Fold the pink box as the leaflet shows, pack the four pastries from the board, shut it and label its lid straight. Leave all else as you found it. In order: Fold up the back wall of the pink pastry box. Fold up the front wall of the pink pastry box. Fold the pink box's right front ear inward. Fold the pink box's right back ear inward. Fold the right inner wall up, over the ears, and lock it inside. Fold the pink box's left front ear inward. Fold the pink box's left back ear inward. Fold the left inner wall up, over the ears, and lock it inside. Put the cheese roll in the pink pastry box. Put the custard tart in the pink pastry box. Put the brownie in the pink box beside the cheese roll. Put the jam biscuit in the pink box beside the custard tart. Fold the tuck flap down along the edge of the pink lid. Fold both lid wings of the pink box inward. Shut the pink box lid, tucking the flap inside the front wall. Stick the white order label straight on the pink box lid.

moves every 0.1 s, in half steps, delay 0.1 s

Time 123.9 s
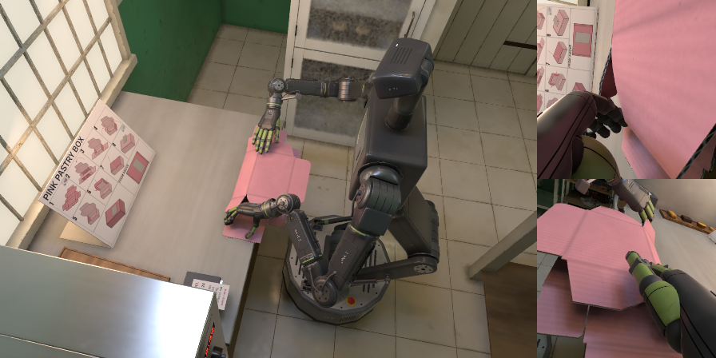C556 R523812514525590464450480416025t555604574i526641600m505647608r487642601l460623585e593781559 L490814418457579456577507436064t512491624i519412625m504412626r487411622l473412610e561790355

R504482504491508460500m494479515r503497503
R501480507490510461500m494486510r499498502
R499476511489510463500m495490506r495504496
R492474516487508464500r493506494
R486472522487508464500m498500500r495506494
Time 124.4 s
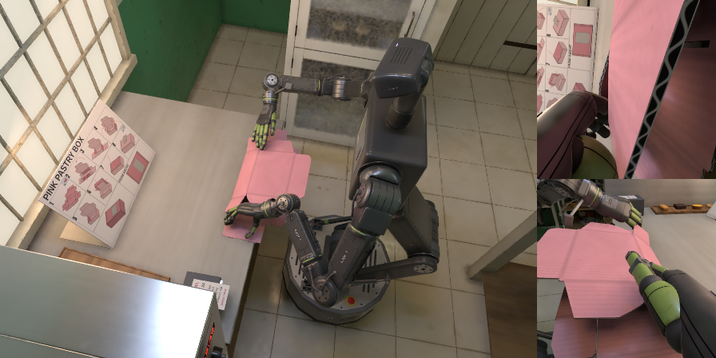C556 R524805516547573450439487422018t555604574i526641600m501634619r486640602l460623585e587780559 L490814418456578456577507436065t512492624i519412625m504412626r487411622l473412610e561789355

R480470530488510467500m498504498
R475472545489514470500m499506496
R471474566493516474500m503511491
R483480581497518483500m505514487
R511494589504516502500m505512489
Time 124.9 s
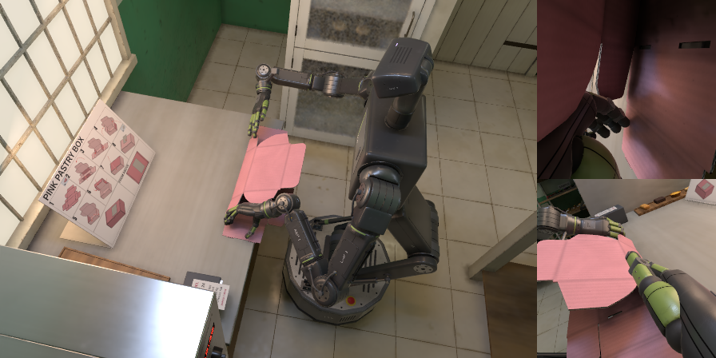C556 R519797529557552437427497431022t555604574i526641600m501643612r483645598l460623585e580774561 L490814418457579456577507436065t512492624i519413625m504412626r487411622l473412610e561789355

R527504574508512515500m502508492
R519502539505506512500
R505500507503502504500
hold
hold
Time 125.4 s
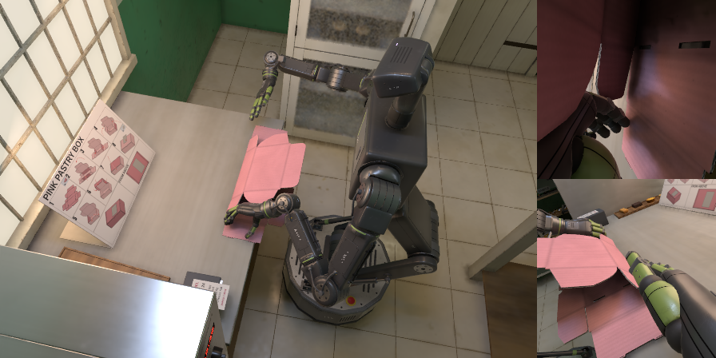C556 R522798541549558434422495437028t555604574i526641600m504653602r483645598l460623585e586772565 L490814418457579456577507436065t512492624i519413625m504412626r487411622l473412610e561789355

L500508496505500491500
L498506495513500484500
L497506492516500481500
L499504493516500481500
L499506493516500481500
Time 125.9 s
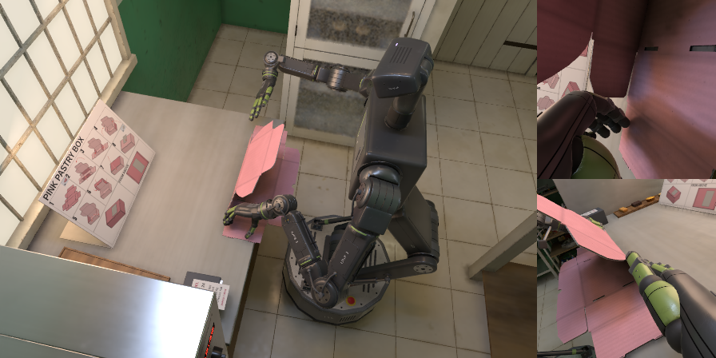C556 R522798541549558435422495437028t555604574i526641600m504653602r483645598l460623585e585772565 L489813418464586464577505437065t512492624i520413625m504412626r487411622l473412610e559787353

L498506495518500482500
L498506495517500484500
L500506496517500484500
L501506494516500481500
L500508496518500482500
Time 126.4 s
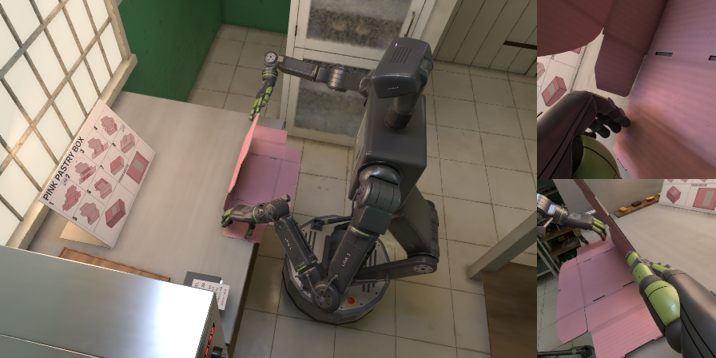C556 R522798541549558435422495437028t555604574i526641600m504653602r483645598l460623585e585772565 L489813417477595478578504437065t512493624i520413626m504412626r487411622l473412610e558784349

L500508496518500482500
L503508495515500483500
L502508496510500489500e499490488
hold
hold
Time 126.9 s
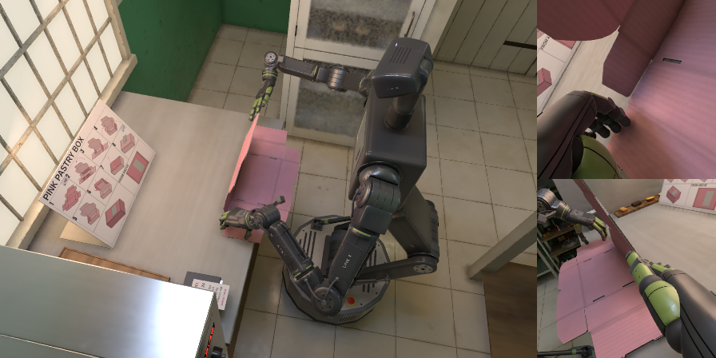C556 R522798541549558435422495437028t555604574i526641600m504653602r483645598l460623585e585772565 L488813417489599491578503438066t512493624i521413626m504412626r487411622l473412610e557781346

hold
hold
R529508488503494515500 L530482506499506502500
R555518476505490530500 L552458517498514504500t503501500i500499500r500499500
R569522470504488536500 L543462535498524508500t501502500i500499500m500499500
R567524469506490537500 L524484555496532512500i500498500r500499500l499496499
